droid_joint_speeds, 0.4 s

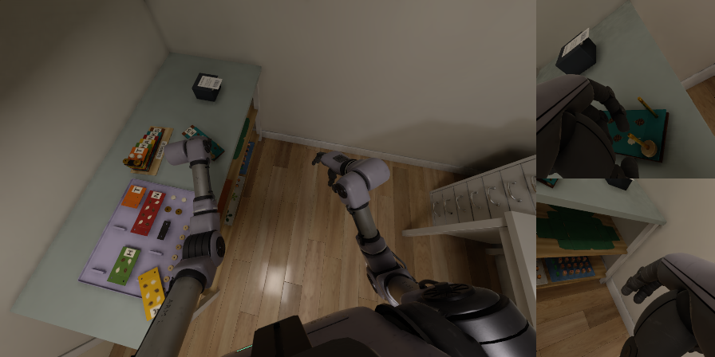R joints -7 18 133 18 -87 5, 411 -301 147, 0 0 -100, 99 15 0, 88, tips 15 -4 125, 25 98 125, 5 99 125, -11 40 66, -27 37 59. L joints 35 -12 63 -1 -62 -15, 670 127 77, 1 0 -100, -94 33 -1, 15, tips 15 -25 108, 23 -68 110, 5 -43 75, -11 -40 66, -27 -37 59. Torso joints 557. Base. Head -17 69. Camera 214 -17 785, 35 -11 -93, -29 -96 0

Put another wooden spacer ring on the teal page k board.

[0.01, 0.01, -0.01, 0.00, 0.00, 0.00, 0.08, 0.000, 0.000, 0.000, 0.000, 0.000, 0.000, 0.000, 0.000, 0.000, 0.000, 0.000, 0.000, 0.000, 0.000, 0.000, -0.56, 0.30, 1.14, 0.61, -0.74, -0.59, 0.84, 0.000, 0.000, 0.000, 0.000, 0.000, 0.000, 0.000, 0.000, 0.000, 0.000, 0.000, 0.000, 0.000, 0.000, 0.000, 0.000, 0.000, 0.000, 0.000, 0.00, 0.00]
